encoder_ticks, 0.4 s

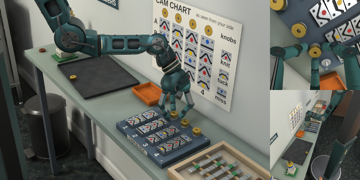R joints -12 14 73 -27 -55 -134, 514 48 52, 1 0 -100, -91 41 -1, 35, tips 0 -26 152, 22 13 153, -22 13 152. Torso joints 841. Base. Camera 462 -976 729, -7 86 -50, 100 7 -1
1913,2207,2875,1735,1418,522,35,0,-26,152,22,13,153,-22,13,152,841,0,0,2048

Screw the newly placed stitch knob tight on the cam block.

1937,2195,2889,1835,1473,343,35,0,-26,152,22,13,153,-22,12,152,841,0,0,2048
